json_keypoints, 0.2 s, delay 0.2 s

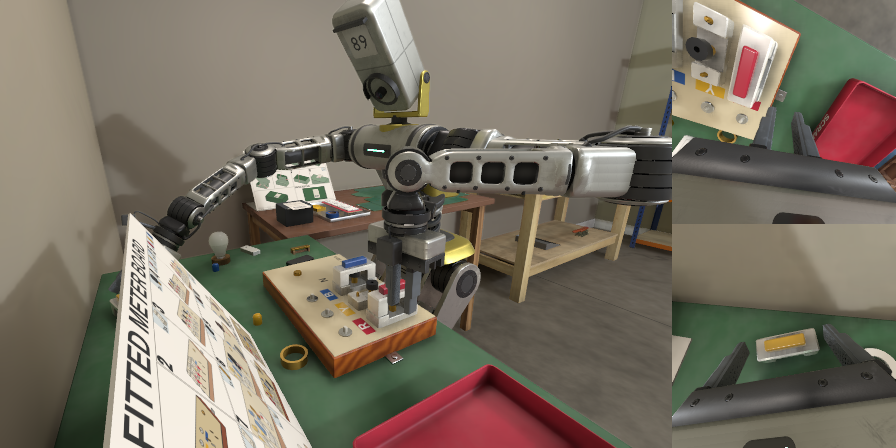R 713 -38 851, 67 26 -69, 36 -93 -1, 104. L 309 350 911, 0 1 -100, -18 98 0, 23. Base. Camera 621 705 1183, -46 -84 -29, -87 49 -2
{"right": {"points": [632.8, -69.3, 933.6, 691.2, 20.5, 851.1, 735.8, -95.6, 850.0]}, "left": {"points": [309.1, 349.5, 1031.1, 305.6, 371.4, 911.2, 313.4, 328.8, 911.0]}, "base": [0.0, 0.0, 0.000]}

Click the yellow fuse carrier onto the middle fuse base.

{"right": {"points": [633.0, -70.3, 915.3, 691.4, 19.4, 832.8, 736.0, -96.7, 831.9]}, "left": {"points": [309.4, 349.5, 1031.2, 305.8, 371.4, 911.3, 313.6, 328.8, 911.1]}}
